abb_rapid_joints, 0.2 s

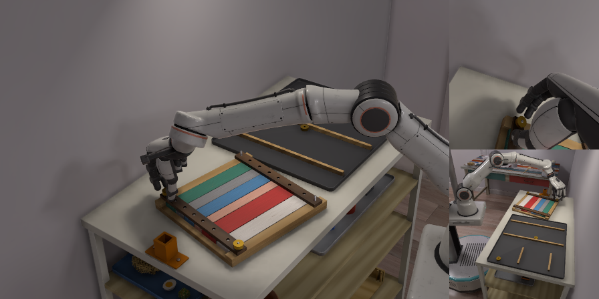R joints -14 41 64 -56 65 53, 834 90 62, 3 -2 -100, 77 -64 4, 35, tips 21 37 177, 34 93 178, 9 93 178, -14 57 93, -30 56 83. Torso joints 379. Base. Camera 122 1349 1132, 33 -77 -55, -93 -37 -4
MoveAbsJ [-14.1,41.4,63.7,-55.8,65.4,52.9], vmax, fine, tool0;
g_MoveTo 34.8;
Set_thumb [21.3,37.3,177.4];
Set_index [34.0,93.3,178.2];
Set_middle [9.0,93.4,177.5];
Set_ring [-13.8,57.3,93.5];
Set_little [-30.3,56.3,83.3];
Set_torso [378.5];
Set_base [0.0,0.0,0.0];

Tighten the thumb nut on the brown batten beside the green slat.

MoveAbsJ [-14.1,41.5,63.5,-55.9,65.4,52.9], vmax, fine, tool0;
g_MoveTo 30.9;
Set_thumb [21.3,40.5,176.3];
Set_index [33.5,93.9,178.1];
Set_middle [9.1,93.8,177.7];
Set_ring [-13.9,57.5,93.5];
Set_little [-30.4,55.3,84.9];
